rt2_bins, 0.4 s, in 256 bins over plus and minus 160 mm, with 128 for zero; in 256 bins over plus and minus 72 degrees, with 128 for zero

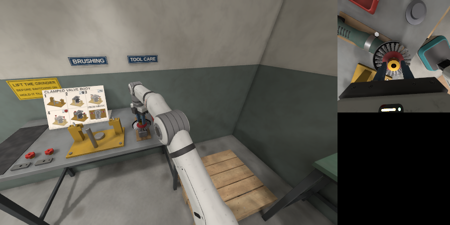R 592 427 929, 0 -1 -100, -52 -85 1, 40. Base. Camera 13 163 1367, 85 12 -52, 14 -99 0

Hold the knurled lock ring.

0 128 128 129 129 128 219 163 128 128 128
